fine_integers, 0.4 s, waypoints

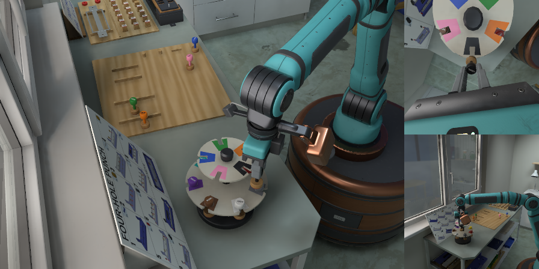R 723 408 217, 0 0 -100, -72 -70 0, 22. Camera 1050 970 956, -23 -68 -70, -94 35 -2
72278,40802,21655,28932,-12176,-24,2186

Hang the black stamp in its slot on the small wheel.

72339,40502,21618,28934,-12177,-22,0
